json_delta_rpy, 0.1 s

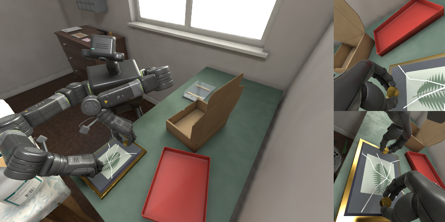R 573 -199 35, 0 0 -100, -12 99 0, 17, tips 15 30 124, 24 61 126, 6 62 125, -10 42 56, -22 41 51. L 486 -46 33, 0 0 -100, -54 -84 0, 17, tips 14 -28 124, 23 -60 125, 6 -60 126, -10 -42 56, -22 -42 51. Base. Camera 936 -30 605, -68 28 -68, 39 92 -1

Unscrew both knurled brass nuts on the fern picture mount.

{"right": {"grip": 0.02}, "left": {"grip": 0.03}}
